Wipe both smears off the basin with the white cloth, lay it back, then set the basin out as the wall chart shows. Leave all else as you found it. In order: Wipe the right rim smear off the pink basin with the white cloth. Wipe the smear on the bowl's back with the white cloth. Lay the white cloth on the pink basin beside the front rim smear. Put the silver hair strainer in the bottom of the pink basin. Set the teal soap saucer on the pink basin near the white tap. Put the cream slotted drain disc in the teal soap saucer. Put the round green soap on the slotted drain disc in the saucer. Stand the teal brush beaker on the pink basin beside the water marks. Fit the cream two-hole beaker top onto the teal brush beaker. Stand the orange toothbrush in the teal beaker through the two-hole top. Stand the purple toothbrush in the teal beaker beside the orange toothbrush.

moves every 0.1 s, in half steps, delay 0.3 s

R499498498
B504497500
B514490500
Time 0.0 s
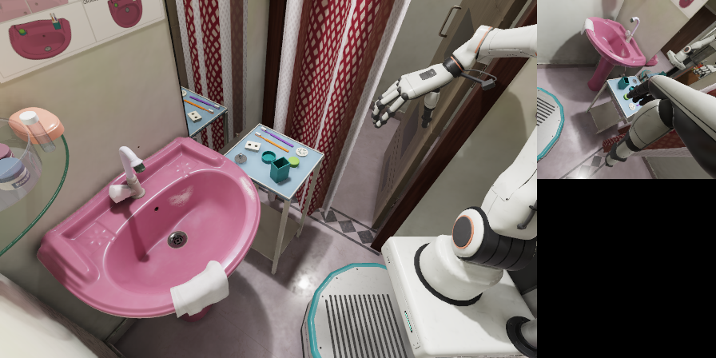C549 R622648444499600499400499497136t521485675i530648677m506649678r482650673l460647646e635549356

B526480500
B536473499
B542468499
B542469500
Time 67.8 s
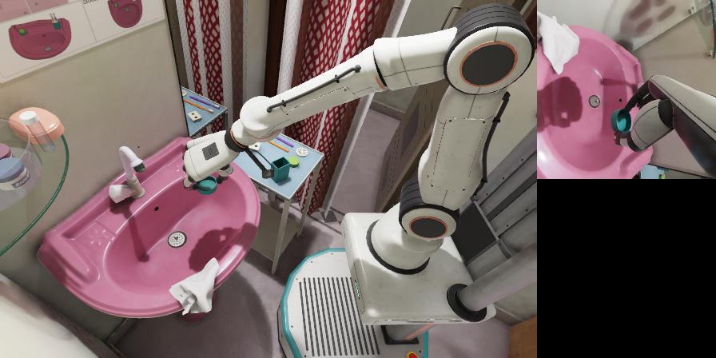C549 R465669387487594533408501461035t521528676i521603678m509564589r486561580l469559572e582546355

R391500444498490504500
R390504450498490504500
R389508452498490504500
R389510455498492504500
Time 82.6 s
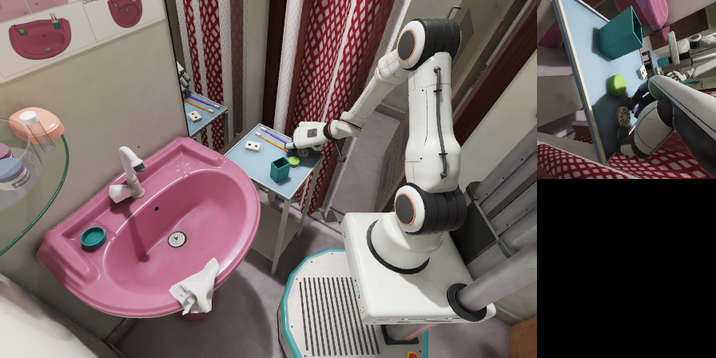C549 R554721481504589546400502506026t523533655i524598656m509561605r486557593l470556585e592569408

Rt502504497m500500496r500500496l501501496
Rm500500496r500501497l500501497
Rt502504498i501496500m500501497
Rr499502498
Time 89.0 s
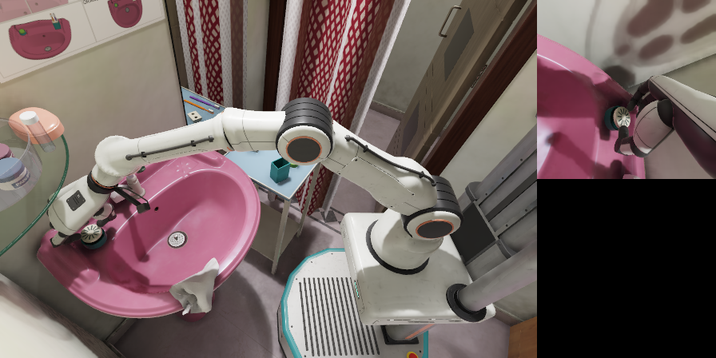C549 R390685357477595522426498433025t523534655i524597657m509563593r486560583l469557576e524590357

R503508501
R502508499
hold
R503498501i501494497l501501500
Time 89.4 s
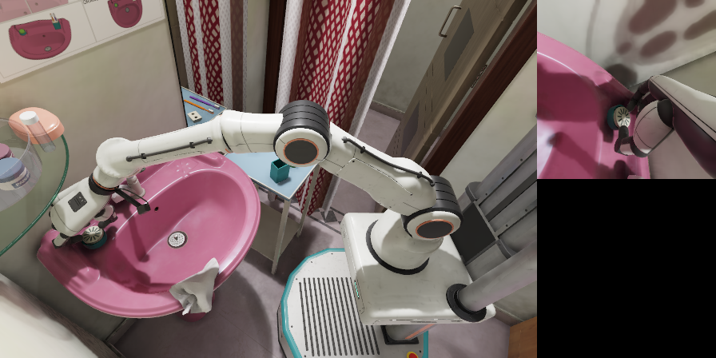C549 R390688357478595522426498433025t523534655i524597657m509563593r486560583l469557576e523591357

Rm500500498r500500499l501501499
Rt501506498r500501498l501501498
hold
Rm500501499
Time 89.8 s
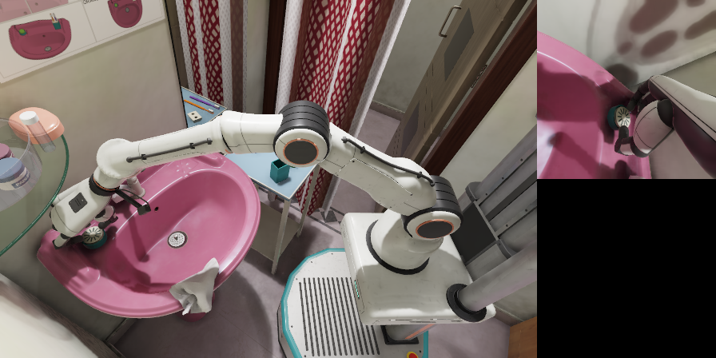C549 R390688357478595522426498433025t523534655i524597657m509563593r486560583l469558575e523592357

hold
Rt501504499i501496499
Rt500501500i500499500m500499500
R502496499t500499500i500501500m500499501
Rt500498500i500502500
Rt500497500i500503500
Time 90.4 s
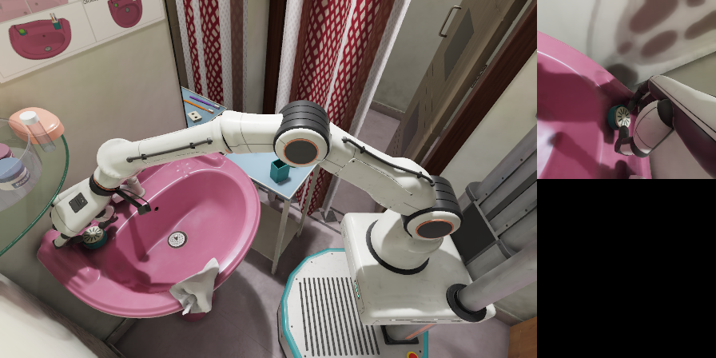C549 R390688357478595522426498433025t523534655i524597657m509564591r486561581l470559574e523592357

Rt500498501i499504501m500499506r500499502l500500504
Ri499503500m500500508r500495505l500499505
Rm500500509r500495506
Rm500500506r500497505l500499502
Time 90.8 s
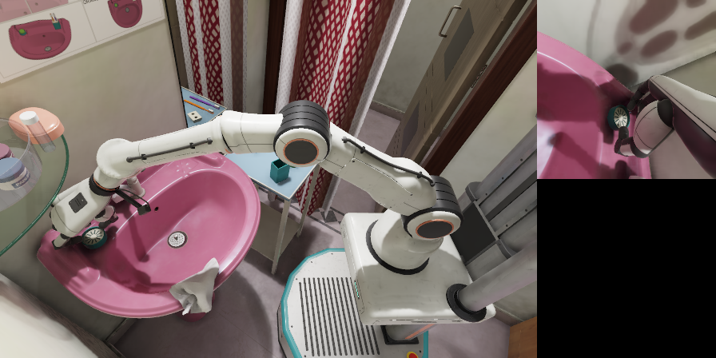C549 R390688357478595522426498433028t523532655i524599657m509563592r486561581l470559574e523591357

Rr500500503l500500502
Rt500500499r500501502l500500502
Rr500501502l500500502
Rr500501502
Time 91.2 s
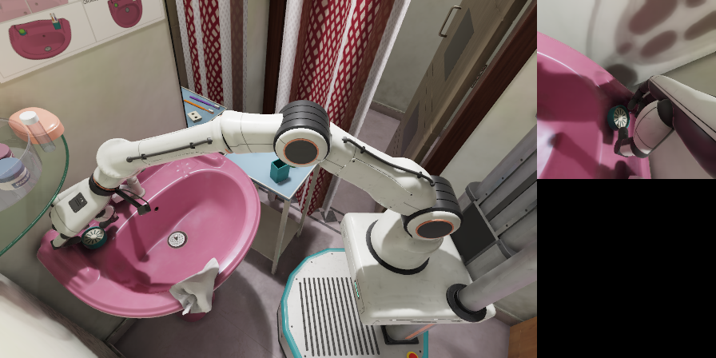C549 R390688357478595522426498433030t523531656i523602657m509562602r486555588l469557579e523591357

Rm500500501r500501502l501499502
Rm500500502r500501502
R503496501r500500502
Rl500499502
hold
R503498501r499500501
